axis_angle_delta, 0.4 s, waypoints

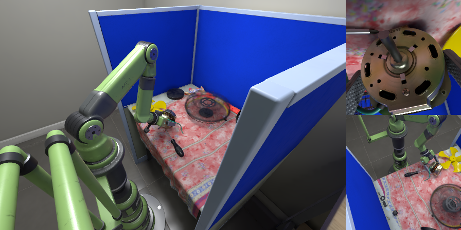R 370 149 52, 69 28 -67, -38 93 0, 104. Camera 47 -410 645, 42 63 -65, 83 -56 0

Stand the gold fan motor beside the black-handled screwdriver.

position: -1.2 -0.4 1.1; rotation: -0.34 0.94 -0.06 8.8
